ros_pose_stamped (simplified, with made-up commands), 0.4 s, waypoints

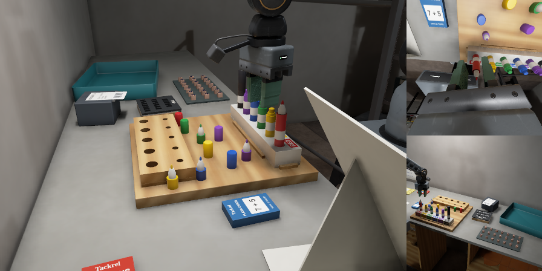R 397 -46 179, 0 0 -100, 35 -94 0, 30. Base. Camera 610 550 386, -14 -90 -42, -99 16 -2
pose: {position: {x: 0.3966, y: -0.0464, z: 0.1793}, orientation: {x: -0.984, y: -0.176, z: 0.000, w: 0.001}}
gripper: {position: 0.0302}
base: {forward: 0.0000, left: 0.0000, turn_left: 0.000}

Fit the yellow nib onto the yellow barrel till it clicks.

pose: {position: {x: 0.4761, y: -0.0225, z: 0.1581}, orientation: {x: -0.922, y: -0.387, z: -0.001, w: 0.002}}
